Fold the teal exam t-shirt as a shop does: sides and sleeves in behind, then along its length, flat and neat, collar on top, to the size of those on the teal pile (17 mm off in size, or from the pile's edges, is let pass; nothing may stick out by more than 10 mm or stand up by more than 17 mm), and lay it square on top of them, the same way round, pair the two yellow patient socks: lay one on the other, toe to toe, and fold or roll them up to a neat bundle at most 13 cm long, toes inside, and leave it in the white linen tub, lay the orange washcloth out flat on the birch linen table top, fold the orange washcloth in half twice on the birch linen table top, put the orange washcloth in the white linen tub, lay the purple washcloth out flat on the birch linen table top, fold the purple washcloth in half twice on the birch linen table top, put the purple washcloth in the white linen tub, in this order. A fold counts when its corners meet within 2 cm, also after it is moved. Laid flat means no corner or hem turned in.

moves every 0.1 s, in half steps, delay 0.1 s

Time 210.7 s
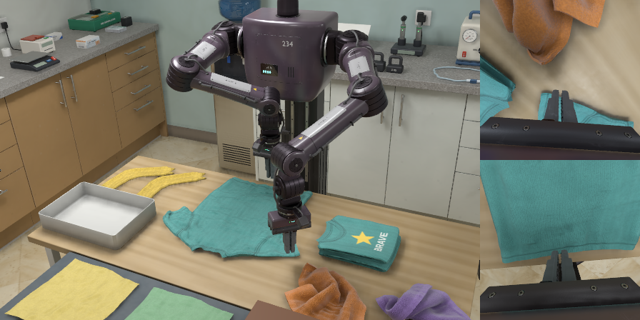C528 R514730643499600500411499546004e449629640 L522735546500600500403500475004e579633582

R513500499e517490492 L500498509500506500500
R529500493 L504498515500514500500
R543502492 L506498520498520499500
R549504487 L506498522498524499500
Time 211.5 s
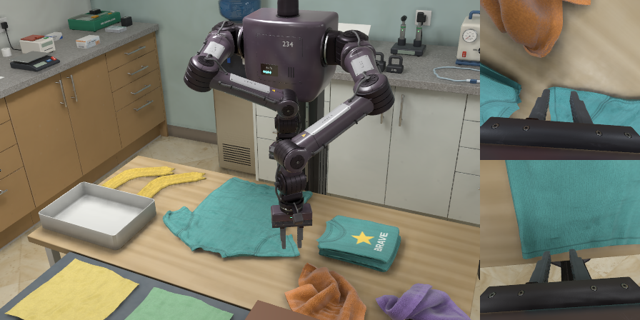C528 R529732639499600500411499546031e464630635 L525735552500600500400500500034e583632582

R543516491499502497500 L504504521500534500500
R536516492 L503504519500534500500
R529518493e523534503 L502506516500532500500
R526522496500500500500e522538505 L501512513500530500500
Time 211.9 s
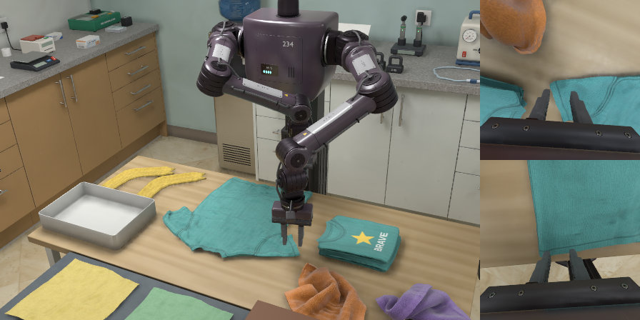C528 R539736636500600500411500546031e473634633 L525736556500600500404500526034e585631582

R520524498e520528504 L501520512498528499500
R516524498e513528506 L500524511500524500500
R512522499e506530507 L500524509500520500500
R508520501e503530508 L499522506500518500500
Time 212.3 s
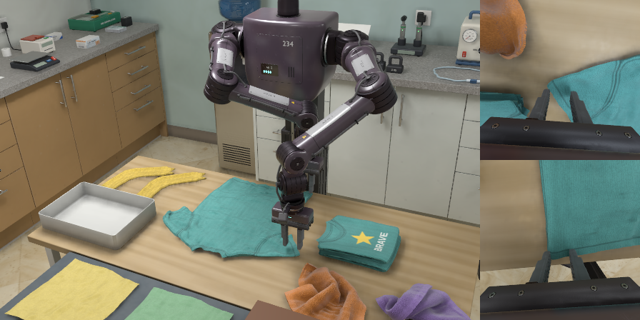C528 R544741635500600501411500547031e477641635 L526740558500600500411500546034e584631582

R504512502 L500514504500512500500
hold
L499498502
hold
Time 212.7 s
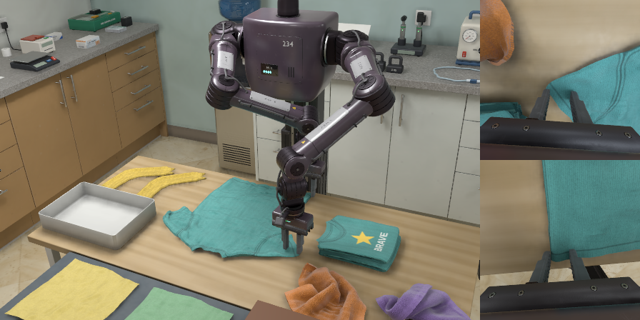C528 R545744635500600501411500546031e478645636 L526744559500600500416500554034e583633582

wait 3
L497498503
hold
hold
L500498504
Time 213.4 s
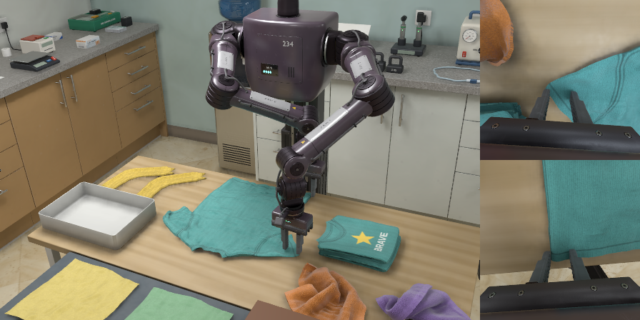C528 R545744635500600500411500546031e478645636 L525744559500600500416500554034e583633582

hold
R498500504 L499498502
R496502505 L496500498
R494502504 L495502496
